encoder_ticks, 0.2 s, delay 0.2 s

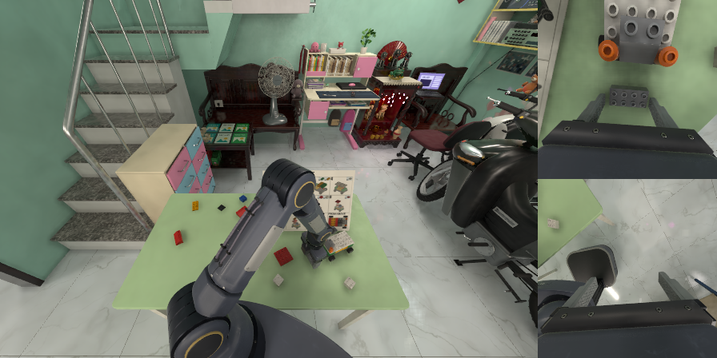R joints 10 -17 -27 115 -25 69 -24, 221 -442 1014, 0 1 -100, -10 -99 -1, 110. L joints -32 62 -13 100 -14 27 -6, 432 11 739, 1 -1 -100, -69 -72 0, 78. Torso joints 486. Base. Camera 48 32 1506, 67 30 -68, 40 -91 0
2160,1858,1744,3354,1767,2838,1777,110,1685,2758,1904,3180,1885,2359,1984,78,486,0,0,2048

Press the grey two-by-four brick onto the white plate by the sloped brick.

2160,1858,1744,3354,1767,2838,1777,110,1683,2766,1906,3161,1887,2378,1985,78,486,0,0,2048
